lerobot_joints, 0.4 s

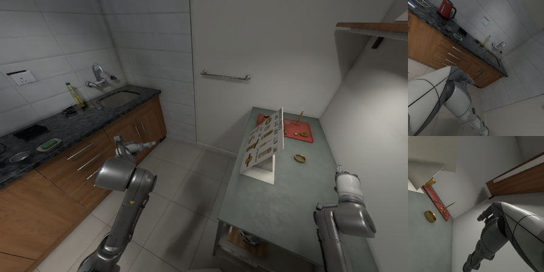R joints -15 14 22 112 -31 -24 26, 455 -630 146, 46 -65 -60, 70 -15 70, 73, tips 9 -10 133, 17 110 135, 7 47 80, -11 44 71. L joints 11 14 -20 138 -22 -92 126, 576 242 298, 86 -40 -32, -31 -90 30, 73, tips 9 10 133, 17 -111 135, 7 -47 80, -11 -43 71. Torso joints 845. Base. Head -2 40. Camera 138 -5 694, 77 -3 -64, -4 -100 0
{"right_j1.pos": -15.5, "right_j2.pos": 13.8, "right_j3.pos": 21.9, "right_j4.pos": 112.0, "right_j5.pos": -31.0, "right_j6.pos": -24.2, "right_j7.pos": 25.8, "right_grip.pos": 70, "right_thumb_x.pos": 8.7, "right_thumb_y.pos": -10.2, "right_thumb_z.pos": 133.0, "right_index_x.pos": 16.7, "right_index_y.pos": 110.4, "right_index_z.pos": 134.9, "right_middle_x.pos": 6.6, "right_middle_y.pos": 47.0, "right_middle_z.pos": 80.3, "right_ring_x.pos": -10.8, "right_ring_y.pos": 43.8, "right_ring_z.pos": 71.2, "left_j1.pos": 11.5, "left_j2.pos": 13.9, "left_j3.pos": -20.4, "left_j4.pos": 138.1, "left_j5.pos": -22.3, "left_j6.pos": -91.6, "left_j7.pos": 125.7, "left_grip.pos": 70, "left_thumb_x.pos": 8.7, "left_thumb_y.pos": 10.1, "left_thumb_z.pos": 133.0, "left_index_x.pos": 16.7, "left_index_y.pos": -110.7, "left_index_z.pos": 134.8, "left_middle_x.pos": 6.8, "left_middle_y.pos": -46.9, "left_middle_z.pos": 80.3, "left_ring_x.pos": -11.1, "left_ring_y.pos": -42.9, "left_ring_z.pos": 71.2, "t1.pos": 845.5, "forward.pos": 0.0, "left.pos": 0.0, "turn_left.pos": 0.0, "pan.pos": -2.3, "tilt.pos": 39.9}

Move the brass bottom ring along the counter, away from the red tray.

{"right_j1.pos": -15.7, "right_j2.pos": 14.1, "right_j3.pos": 21.7, "right_j4.pos": 112.3, "right_j5.pos": -30.0, "right_j6.pos": -25.3, "right_j7.pos": 26.0, "right_grip.pos": 70, "right_thumb_x.pos": 8.8, "right_thumb_y.pos": -9.9, "right_thumb_z.pos": 133.1, "right_index_x.pos": 16.6, "right_index_y.pos": 112.3, "right_index_z.pos": 134.8, "right_middle_x.pos": 6.2, "right_middle_y.pos": 46.6, "right_middle_z.pos": 80.4, "right_ring_x.pos": -10.9, "right_ring_y.pos": 43.2, "right_ring_z.pos": 71.7, "left_j1.pos": 11.5, "left_j2.pos": 13.9, "left_j3.pos": -20.4, "left_j4.pos": 138.1, "left_j5.pos": -22.3, "left_j6.pos": -91.6, "left_j7.pos": 125.7, "left_grip.pos": 70, "left_thumb_x.pos": 8.8, "left_thumb_y.pos": 9.9, "left_thumb_z.pos": 133.1, "left_index_x.pos": 16.6, "left_index_y.pos": -112.5, "left_index_z.pos": 134.8, "left_middle_x.pos": 6.7, "left_middle_y.pos": -46.5, "left_middle_z.pos": 80.4, "left_ring_x.pos": -11.1, "left_ring_y.pos": -42.9, "left_ring_z.pos": 71.1, "t1.pos": 845.5, "forward.pos": 0.0, "left.pos": 0.0, "turn_left.pos": 0.0, "pan.pos": -2.3, "tilt.pos": 39.9}
